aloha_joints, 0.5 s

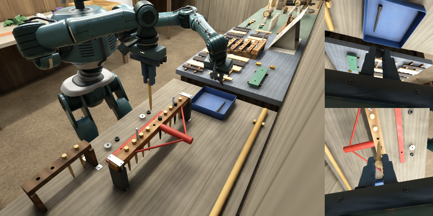R joints 112 15 -93 75 -71 98 -39, 495 -38 350, 0 0 -100, -99 -17 0, 14. L joints 100 35 -105 71 81 -103 -47, 553 333 231, -8 45 -89, -98 -18 0, 14. Torso joints 383. Base. Camera 953 -438 702, -56 56 -61, 71 70 -1
[1.750, 0.615, -1.825, 1.239, 1.418, -1.805, -0.817, 0.13, 1.948, 0.255, -1.619, 1.302, -1.233, 1.709, -0.677, 0.13, 0.383, 0.000, 0.000, 0.000]

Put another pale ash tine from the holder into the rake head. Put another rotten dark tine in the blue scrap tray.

[1.595, 0.526, -2.000, 1.101, 1.266, -1.691, -0.799, 0.00, 1.867, 0.255, -1.694, 1.366, -1.286, 1.575, -0.644, 0.00, 0.381, 0.000, 0.000, 0.000]
